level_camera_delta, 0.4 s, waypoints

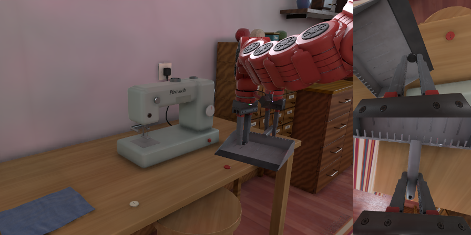R 373 357 1038, 0 100 0, -81 0 59, 19. L 224 331 873, 0 100 -1, -81 -1 -59, 21. Camera 391, 0 28 96, 100 -1 0

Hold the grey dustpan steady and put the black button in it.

R500500500500501500492 L553534536501500500491
